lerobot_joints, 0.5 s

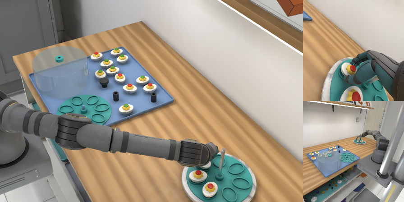R joints 55 84 54 30 -11 57 -55, 601 -302 46, 8 24 -97, 98 17 12, 33, tips 13 15 105, 20 61 106, 6 60 106. Torso joints 588. Base. Camera 29 -991 1021, 37 67 -64, 88 -48 0
{"j1.pos": 54.8, "j2.pos": 83.9, "j3.pos": 53.7, "j4.pos": 30.3, "j5.pos": -10.8, "j6.pos": 56.7, "j7.pos": -54.8, "grip.pos": 41, "thumb_x.pos": 13.1, "thumb_y.pos": 14.9, "thumb_z.pos": 104.7, "index_x.pos": 19.6, "index_y.pos": 61.3, "index_z.pos": 105.5, "middle_x.pos": 5.6, "middle_y.pos": 60.3, "middle_z.pos": 105.6, "t1.pos": 587.5, "forward.pos": 0.0, "left.pos": 0.0, "turn_left.pos": 0.0}

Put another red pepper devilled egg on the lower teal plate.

{"j1.pos": 54.1, "j2.pos": 85.0, "j3.pos": 53.6, "j4.pos": 28.6, "j5.pos": -10.7, "j6.pos": 57.2, "j7.pos": -55.4, "grip.pos": 37, "thumb_x.pos": 13.1, "thumb_y.pos": 17.2, "thumb_z.pos": 104.5, "index_x.pos": 19.5, "index_y.pos": 60.8, "index_z.pos": 105.5, "middle_x.pos": 5.5, "middle_y.pos": 59.2, "middle_z.pos": 104.4, "t1.pos": 587.5, "forward.pos": 0.2, "left.pos": -0.1, "turn_left.pos": 0.0}
